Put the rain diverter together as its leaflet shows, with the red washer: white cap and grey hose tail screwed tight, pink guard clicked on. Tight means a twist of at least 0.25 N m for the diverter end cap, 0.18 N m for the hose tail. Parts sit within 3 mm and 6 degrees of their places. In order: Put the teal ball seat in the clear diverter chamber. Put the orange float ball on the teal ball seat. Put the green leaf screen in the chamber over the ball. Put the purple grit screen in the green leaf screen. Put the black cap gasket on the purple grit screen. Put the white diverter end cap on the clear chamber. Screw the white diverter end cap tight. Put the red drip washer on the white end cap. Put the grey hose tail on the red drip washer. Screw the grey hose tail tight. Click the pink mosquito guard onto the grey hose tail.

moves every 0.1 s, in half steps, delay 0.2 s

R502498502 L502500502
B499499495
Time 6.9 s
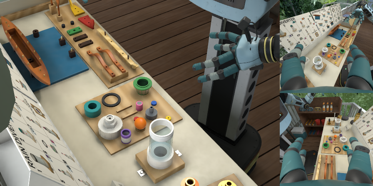C544 R466687566557541428421502439112t519434631i519566631m481566631r481434631e485699653 L540668456418543537540499592112t519566631i519434631m481434631r481566631e629697470

B498497481
B496495464
B493492450
B492491441
B492490438
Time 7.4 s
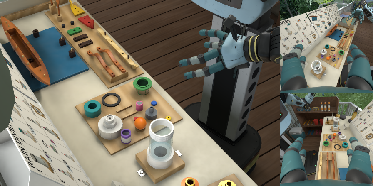C544 R465687577551541424416502445112t519434631i519566631m481566631r481434631e488699659 L530669460421543543547499588112t519566631i519434631m481434631r481566631e623697469

L502498502 B492491441
B493492450
B495495464
B498497482
hold
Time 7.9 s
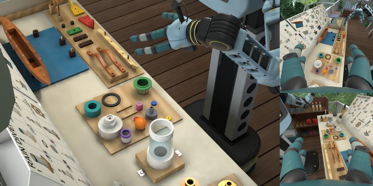C544 R465687608534541415407502464112t519434631i519566631m481566631r481434631e507699684 L505668481432543559565499576112t519566631i519434631m481434631r481566631e597697469

hold
hold
hold
R503500503
hold
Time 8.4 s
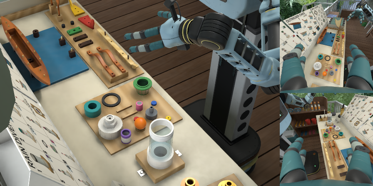C544 R466687610532541415406502466112t519434631i519566631m481566631r481434631e510699687 L503669482432543560566499575112t519566631i519434631m481434631r481566631e593697469

hold
hold
hold
hold
L486526509497496497500t500492500i500509500m500509500r500492500
L467556518496492491500t500488500i500512500m500512500r500488500
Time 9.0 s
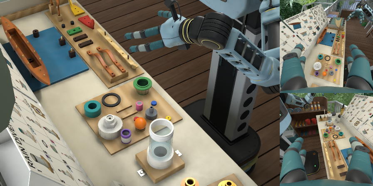C544 R466688610532541415406502465112t519434631i519566631m481566631r481434631e510699687 L503669482432543560566499575112t519566631i519434631m481434631r481566631e593697469

L446584526495488485500t500489500i500511500m500511500r500488500
L435600531492484481500t500489500i500511500m500511500r500489500
L429610532490482482500t500489500i500511500m500511500r500489500
L430614534490480482500t500498500i500503500m500503500r500497500
L428616535490480482500t500490500i500516500m500516500r500484500
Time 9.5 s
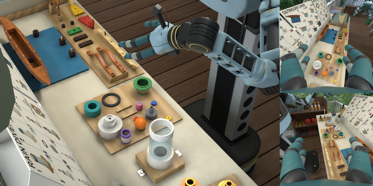C544 R466688610532541415406502466112t519434631i519566631m481566631r481434631e510699687 L495680486433550555561496579090t519552631i519447631m481447631r481553631e591699471

L428614535490478484500t500497500i500504500m500504500r500496500
L428614535488478484500t500500499i500500499m500500499r500500499
L428616535488478484500t500501499i500498499m500498499r500502499e454530531
L428616535488476484500e449532536
L428616535489476486500t500499500
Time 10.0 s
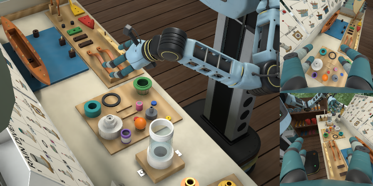C544 R466688610532541415406502466112t519434631i519566631m481566631r481434631e510699687 L481702492433560543551494586068t519543631i519458632m481458632r481542632e585704475

L428614535489476488500
L428614535489476488500
L432612534489476488500
L437606530490478490500
L454590523490482494500
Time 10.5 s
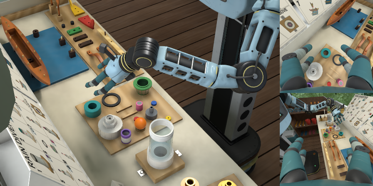C544 R466688610532541415406502466112t519434631i519566631m481566631r481434631e510699687 L464729499435571526534496594071t519544631i519457631m481457631r481543631e574710483

L472572514
L489544507
L498522502
hold
hold
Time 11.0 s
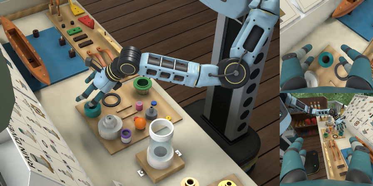C544 R466688610532541415406502466112t519434631i519566631m481566631r481434631e510699687 L455747503436575516524500597071t519544631i519457631m481457631r481543631e566713490

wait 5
L504498499
hold
L504498499
hold
hold
L504520499
L503544497e500514516
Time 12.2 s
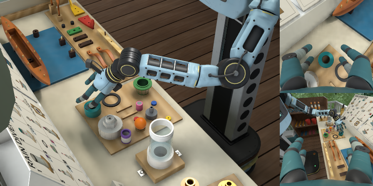C544 R466688610532541415406502465112t519434631i519566631m481566631r481434631e510699687 L455748503436575515523500597071t519544631i519457631m481457631r481543631e566713490

L503558497
L503556497500498498500
L502538500
L502520500
L504506499500500500500
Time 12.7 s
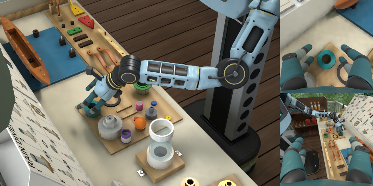C544 R466688610532541415406502466112t519434631i519566631m481566631r481434631e510699687 L455755503436575515523500597071t519544631i519457631m481457631r481543631e567715493

hold
hold
hold
hold
L502500500t500488500i500512500m500512500r500488500
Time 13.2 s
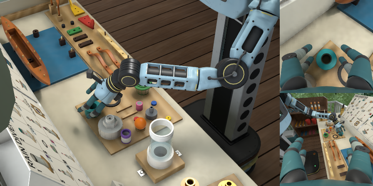C544 R466688610532541415406502466112t519434631i519566631m481566631r481434631e510699687 L455758503437576515523500597071t519544631i519457631m481457631r481543631e567716493

Lt500493500i500510500m500510500r500490500
L500500500t500496500i500504500m500504500r500496500
Lt500498500i500502500m500502500r500498500
Lt500489499i500515498m500516498r500484498
Lt500480496i500529493m500529493r500471493
L504496499t500478494i500533489m500536488r500464488
